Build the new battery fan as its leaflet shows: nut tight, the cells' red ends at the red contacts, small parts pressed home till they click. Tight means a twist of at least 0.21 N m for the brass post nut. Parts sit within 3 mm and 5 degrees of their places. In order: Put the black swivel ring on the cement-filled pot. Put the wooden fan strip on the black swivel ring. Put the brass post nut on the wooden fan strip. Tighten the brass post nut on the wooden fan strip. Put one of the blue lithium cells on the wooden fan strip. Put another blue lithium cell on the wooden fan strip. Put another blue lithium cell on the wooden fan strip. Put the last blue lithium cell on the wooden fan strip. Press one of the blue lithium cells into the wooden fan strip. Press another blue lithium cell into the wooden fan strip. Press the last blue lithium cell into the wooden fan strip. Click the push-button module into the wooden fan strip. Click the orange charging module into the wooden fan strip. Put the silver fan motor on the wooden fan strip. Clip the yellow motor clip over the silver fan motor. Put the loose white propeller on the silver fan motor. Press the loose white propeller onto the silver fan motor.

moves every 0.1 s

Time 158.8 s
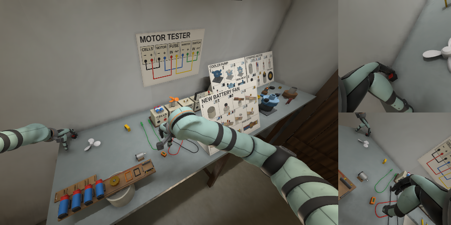C540 R497603329500600500454500589039t513513604i518565605m503565605e577584293 L361642359500600500508500400081t513510603i518413605m503410605e378558275

L502497488
L502498488
L503498489
L502498490
L502498493
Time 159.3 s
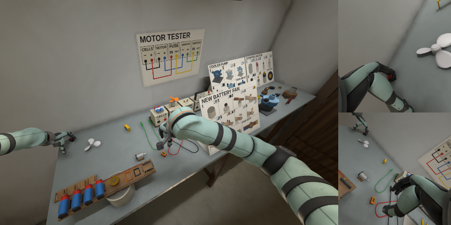C540 R497603329500600500454500589039t513513604i518565605m503565605e577584294 L362642353500600500508500400081t513510603i518413605m503410605e375554272

L501497496
hold
L502498498
hold
hold
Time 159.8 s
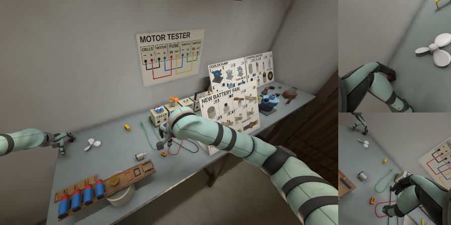C540 R497603329500600500454500589039t513513604i518565605m503565605e577584294 L362642352500600500508500400081t513510603i518413605m503410605e375554271

L501498499
hold
hold
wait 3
L502497499
hold
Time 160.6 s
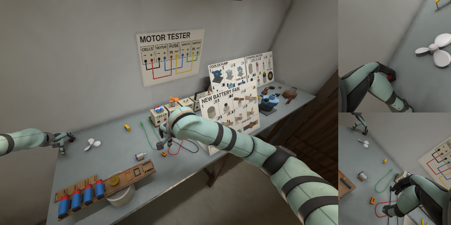C540 R497603329500600500454500589039t513513604i518565605m503565605e577584294 L362641352500600500508500400081t513510603i518413605m503410605e375554271

hold
hold
L500498500t500490501i500505500m500506500
L500498502t500485501i500511500m500511500
L500497504t500485501i500510500m500512500
L499497505500501500500t500488500i500507499m500512500
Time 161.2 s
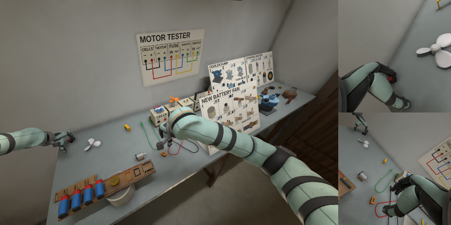C540 R497603329500600500454500589039t513513604i518565605m503565605e577584294 L362641354500600500508500400064t513498605i518423606m503420605e376555272

L499497504500504500500t500488500i500507499m500512500
L500497504500506500500t500487500i500511500m500512500
L500497505500506500500t500494500i500511500m500512500
L500497505501507500500t500496500i500510500m500505500
L500497504501508500500t500497500i500505500m500505500
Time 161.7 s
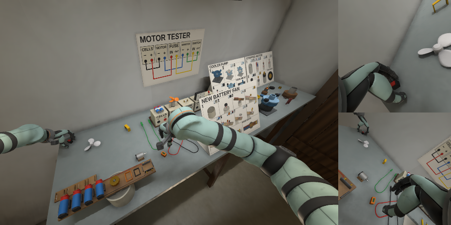C540 R497603329500600500454500589039t513513604i518565605m503565605e577584294 L361641357500600500497500400036t513485605i518436606m503436605e376560273

L499497504500507500500i500504500m500504500
L500497504500507500500t500499500m500502500
L500496504500507501500t500492499i500507499m500504499
L499497504500507501500t500499500i500501500m500501500
L499497504501507500500i500499500
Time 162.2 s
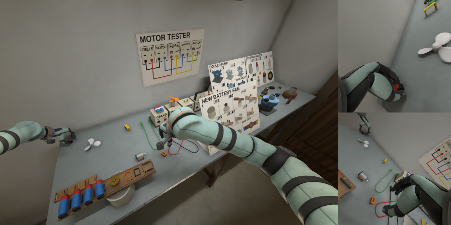C540 R497603329500600500454500589039t513513604i518565605m503565605e577584294 L360640360500600499483499401025t513479604i518443605m503440605e379566276

L500497503501505500500
L501497501500503500500e505511505
L501497500500502500500
hold
hold
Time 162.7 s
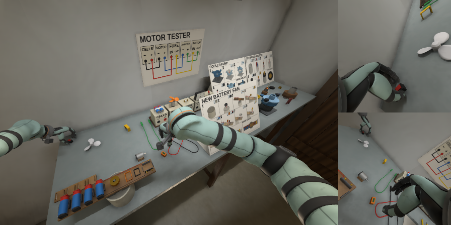C540 R497603329500600500454500589039t513513604i518565605m503565605e577584294 L360640361500600500477500403029t513481605i518440605m503440605e380570277

hold
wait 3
L501498495
L501498493
L501497494
hold
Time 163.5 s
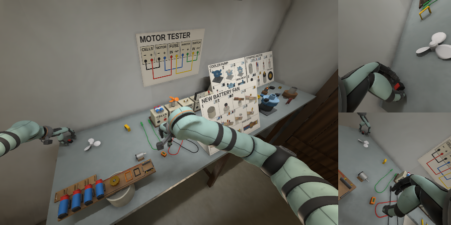C540 R497603329500600500454500589039t513513604i518565605m503565605e577584294 L360640360500600500477500403029t513481605i518440605m503440605e379569275

hold
L501498499
hold
hold
R509496499 Lt500497500i500503500m500503500
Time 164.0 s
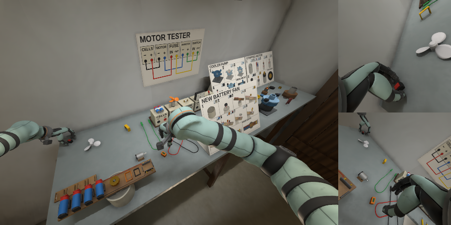C540 R497603329500600500454500589039t513513604i518565605m503565605e577584293 L359640360500600500477500403029t513481605i518440605m503440605e379569275

R519492499 L501499498t500495500i500505500m500505500
R533488499500501500500 Lt500495500i500505500m500505500
R546484499500502500500 L501498499t500495500i500505500m500506500
R553481500500502500500 Lt500496500i500505500m500506500
R555480500499502500500e541490482 Lt500496500i500505500m500506500
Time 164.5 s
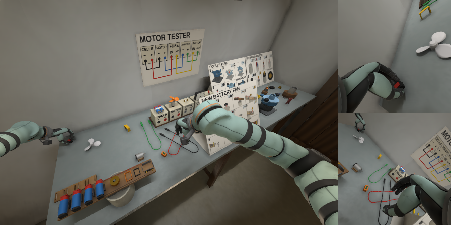C540 R517597330500600501456499590039t513513604i518565605m503565605e594580288 L359640360500600500477500403016t513475605i518446606m504447606e379569275

R555480500499502500500e539490479 Lt500495500i500506500m500506500
R556480500500502499500e538488476 Lt499500500i500506500m500504500
R556480500500502499500e536487474 L501496498t500495499i500503499m500502499e500504499
R556481500499502500500e533487473 L501493498t501487496i499506497m500503498e499502497
R556481500499502500500e530487471 L501485497t502479492i499509495m500505496
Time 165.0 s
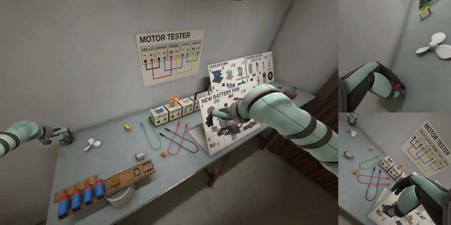C540 R544587330500600501459499591039t513513604i518565605m503565605e615574274 L359640359500600500477500403012t513475605i518451606m503451606e378570275

R556480500500502500500e526487471 L500476496t502479492i499511495
R557480500500503499500e523488472 L500468494i500512496m500508497
R556481499e519488474 L500464493i500513495
R554481500500502500500e516489475 L500460495m501508497
R550482500500502500500e512491479 L500459497
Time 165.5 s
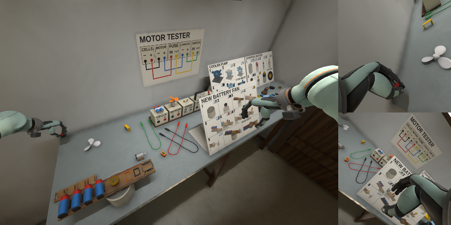C540 R577576330499600501463499593039t513513604i518565605m503565605e627567258 L358623357500600500477500403010t513472604i518450605m503450606e374558269

R538486500 L501460498
R524491500499501499500 L503461499
R511496499 L513467497500503500500
R503498499 L525475493500507500500
L541485489500511500500
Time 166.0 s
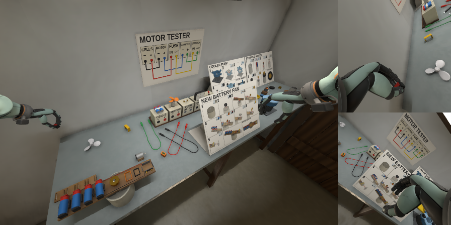C540 R588572330500600500464500593039t513513604i518565605m503565605e629564254 L364605356499600500472500404010t513472604i518450605m504450606e372547264

L554493486500514499500
L560497484500516499500
L563498484500517499500
L563498485499517499500
L562498485499517499500
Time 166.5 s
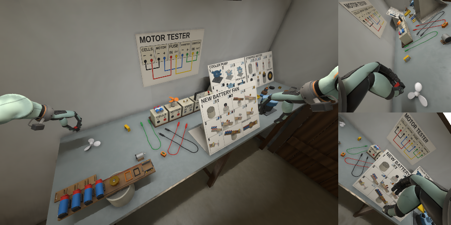C540 R588572331500600500464500593039t513513604i518565605m503565605e629564254 L396603348499600500446500416010t513472604i518450605m504450606e371543260

L563499484500517499500
L563499484500516499500e504504513
L563498484500516499500e505506516
L563498484499517499500e507510521
L563498485499517499500e509512525
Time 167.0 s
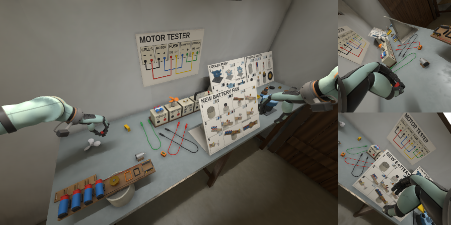C540 R588572330500600500464500593039t513513604i518565605m503565605e629564254 L430603340499600500423499437010t513472604i518450605m504450606e373545266

L562498485500517499500
L562498484500516499500
L562498484500516499500
L561498484500516499500
L561498484500516499500
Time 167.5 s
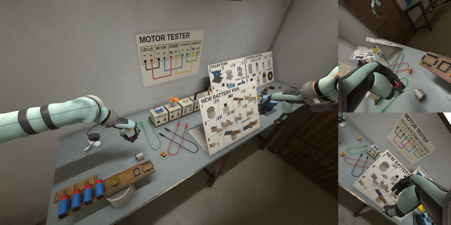C540 R588572330500600500464500593039t513513604i518565605m503565605e629564254 L464603331500600500407500463010t513472604i518450605m504450606e382553284

L561498484500516499500
L561498485500516500500
L561497485500516500500
L560498484500516499500
L558501485500516499500
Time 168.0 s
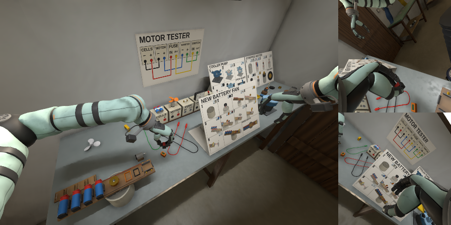C540 R588573330500600500464500593039t513513604i518565605m503565605e629564254 L498602323499600499400499494010t513472604i518450605m504450606e405559303

L553504486501514499500
L538504489501510499500
L522504493500506499500
L509502497500503499500
L501500499
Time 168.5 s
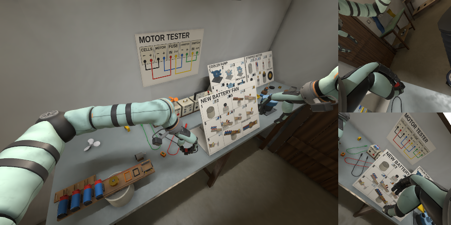C540 R588573330500600500464500593039t513513604i518565605m503565605e629564254 L517605318499600500401499511010t513472604i518450605m504450606e422562309

hold
hold
hold
hold
R498498499 L498499499
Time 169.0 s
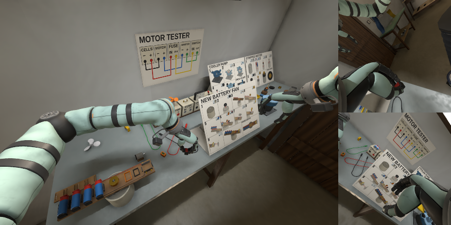C540 R588573330500600500464500593039t513513604i518565605m503565605e629564254 L517605318500600500401500511010t513472604i518450605m504450606e423563309

R497498499 L497499499
L497499499
hold
hold
R499498498
